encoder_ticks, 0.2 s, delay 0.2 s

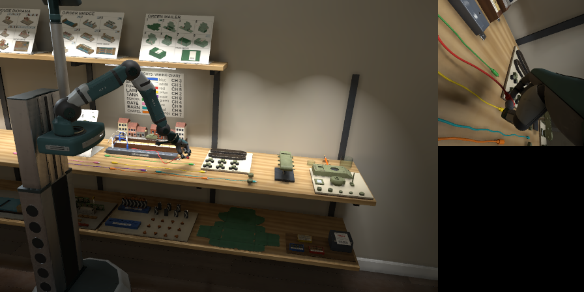R joints -38 54 105 -24 -40, 534 363 81, 43 -16 -89, 35 94 0, 1, tips 18 36 106, 18 59 108, 6 45 63. Torso joints 787. Base. Camera 947 -1372 822, -12 93 -35, 99 15 4
1611,2660,3246,1776,1589,1,18,36,106,18,59,108,6,45,63,787,0,0,2048

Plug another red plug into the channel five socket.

1557,2536,3343,1803,1590,0,19,45,102,20,51,103,6,45,64,787,0,0,2048
